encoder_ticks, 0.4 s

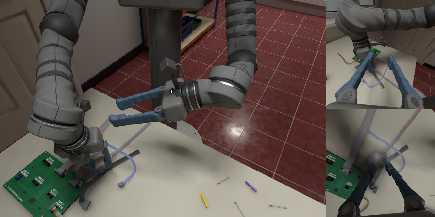R joints 62 3 -52 43 98 -125 55, 620 -81 42, -21 4 -98, -32 94 11, 30. L joints 31 12 -16 92 110 -96 149, 569 -10 209, 10 -93 -35, -99 -7 -9, 44. Camera 913 159 593, -69 -13 -71, -17 98 -1
2756,2086,1452,2539,3164,625,2675,30,2399,2180,1870,3098,3299,952,3749,44

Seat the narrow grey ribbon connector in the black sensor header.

2741,2084,1467,2500,3138,688,2612,24,2399,2180,1870,3098,3299,952,3749,44
